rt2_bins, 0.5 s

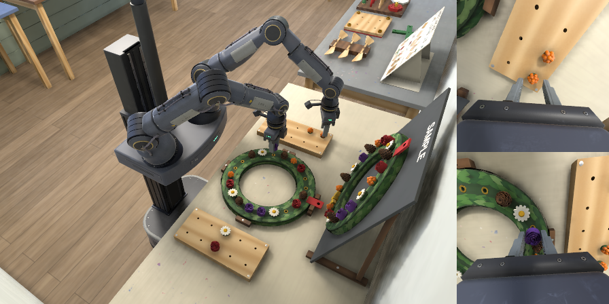R 419 141 76, 0 0 -100, 0 100 0, 33. L 560 342 69, 0 0 -100, -46 89 0, 41. Base. Camera 825 -769 1105, -39 56 -73, 85 53 -5

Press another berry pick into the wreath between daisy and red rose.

0 128 128 102 128 128 128 207 129 128 111 128 128 126 220 128 128 128
